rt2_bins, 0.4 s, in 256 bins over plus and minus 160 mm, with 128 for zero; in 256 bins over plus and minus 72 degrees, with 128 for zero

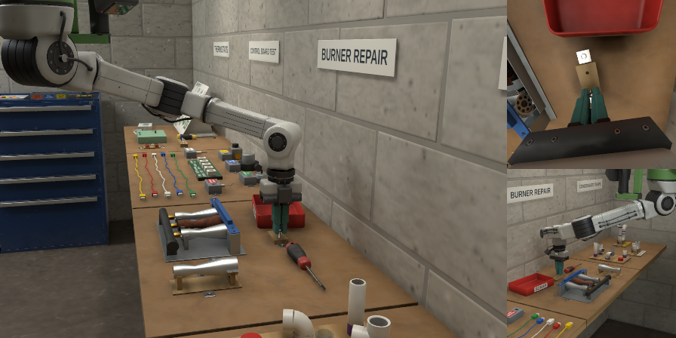R 849 34 38, 0 0 -100, 100 -3 0, 8. Base. Camera 476 -1125 481, 25 94 -23, 97 -25 1

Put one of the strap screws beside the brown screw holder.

0 128 128 123 128 128 128 254 128 128 128
